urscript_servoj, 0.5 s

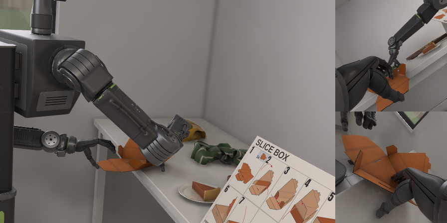R joints 39 34 -53 88 78 -65 -52, 485 -100 873, 1 0 -100, 9 100 0, 81, tips 13 -9 104, 18 87 105, 3 87 104, -10 88 102, -23 86 87. L joints -38 9 -30 122 20 -2 -24, 306 -23 901, 58 -44 -68, -64 27 -72, 68, tips 13 1 105, 17 -79 105, 3 -81 105, -10 -79 102, -24 -82 89. Torso joints 801. Base. Camera -618 -1321 1469, 66 71 -23, 74 -66 10
servoj([0.6752, 0.6019, -0.9171, 1.5416, 1.3580, -1.1407, -0.9008]) # right
rq_move(0) # right
set_thumb([0.013, -0.009, 0.104]) # right
set_index([0.018, 0.087, 0.105]) # right
set_middle([0.003, 0.087, 0.104]) # right
set_ring([-0.010, 0.088, 0.102]) # right
set_little([-0.023, 0.086, 0.087]) # right
servoj([-0.6585, 0.1505, -0.5268, 2.1263, 0.3421, -0.0315, -0.4242]) # left
rq_move(39) # left
set_thumb([0.013, 0.001, 0.105]) # left
set_index([0.017, -0.079, 0.105]) # left
set_middle([0.003, -0.081, 0.105]) # left
set_ring([-0.010, -0.079, 0.102]) # left
set_little([-0.024, -0.082, 0.089]) # left
set_torso([0.801])
set_base([0.000, 0.000, 0.0000])

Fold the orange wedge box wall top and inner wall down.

servoj([0.6769, 0.5950, -0.9272, 1.5291, 1.3459, -1.1442, -0.8984]) # right
rq_move(2) # right
set_index([0.017, 0.088, 0.105]) # right
set_middle([0.003, 0.088, 0.105]) # right
servoj([-0.6118, 0.0671, -0.4910, 2.0977, 0.3271, -0.1504, -0.4261]) # left
rq_move(82) # left
set_thumb([0.013, -0.007, 0.105]) # left
set_index([0.017, -0.073, 0.106]) # left
set_middle([0.003, -0.073, 0.105]) # left
set_ring([-0.010, -0.072, 0.102]) # left
set_little([-0.023, -0.074, 0.092]) # left
set_base([0.000, 0.000, 0.0002])
